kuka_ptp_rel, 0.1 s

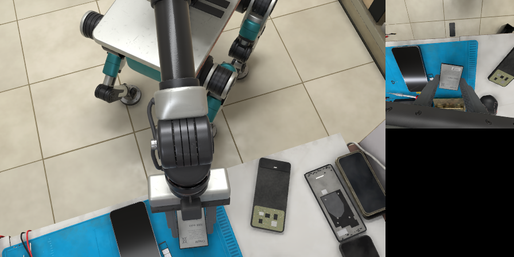R joints -27 69 8 43 -8 52 0, 677 388 49, 23 16 -96, -55 83 0, 55. Torso joints 163. Camera 779 444 814, -34 -18 -92, -45 89 0

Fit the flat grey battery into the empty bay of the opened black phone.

GRIP(46.0)
